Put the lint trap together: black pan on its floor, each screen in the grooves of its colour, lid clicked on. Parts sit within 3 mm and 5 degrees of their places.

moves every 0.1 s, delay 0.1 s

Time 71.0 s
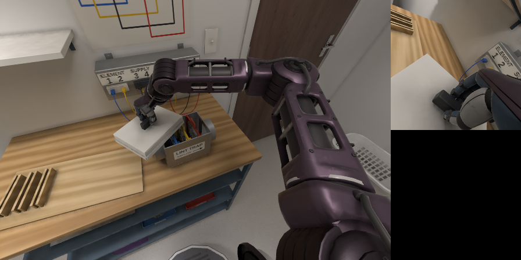C546 R460585344499600500419500559011t513527604i520551606m505551605r491535547l482535542e546541324

R529499512500520499500
R529499512500519500500
R530499512500519500500e520497494
R530499512500519499500e518496494
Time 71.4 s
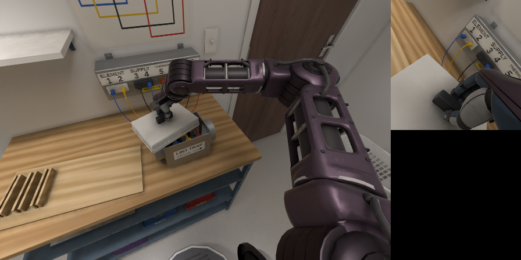C546 R472586350500600500439500579011t513527604i520551606m505551605r491535547l482535542e554541322

R527499511500518499500e514497495
R522499509500516499500
R515499506500511500500
hold
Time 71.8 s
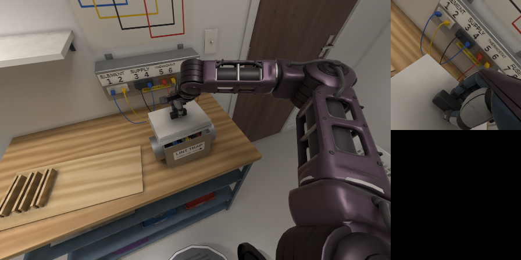C546 R482586354500600500458500591011t513527604i520551606m505551605r491535547l482535542e559540320

hold
hold
R499505499501499499500
R500511500
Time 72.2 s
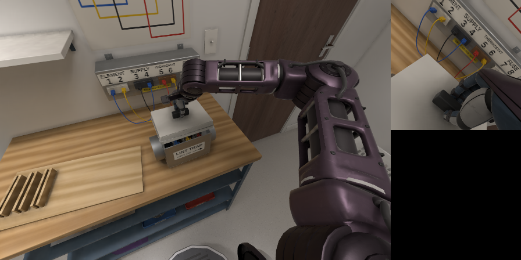C546 R483587354500600500459500591011t513527604i520551606m505551605r491535547l482535542e559541320

R500514500501499500500
R499513499
R499510498
R499507498
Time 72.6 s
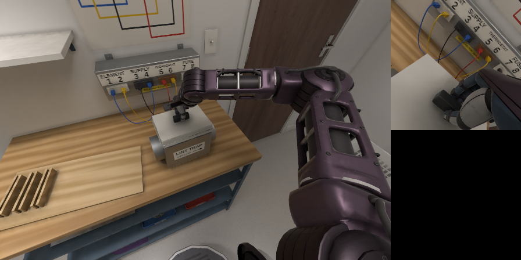C546 R483592355500600501458500591011t513527604i520551606m505551605r491535547l482535542e559544320

R499505498
R499505498
R499504499
R500503499
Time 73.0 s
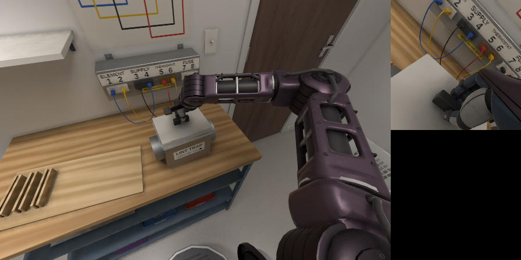C546 R482595355500600501458500591011t513527604i520551606m505551605r491535547l482535542e559545320

hold
hold
hold
R499502499
R499506499
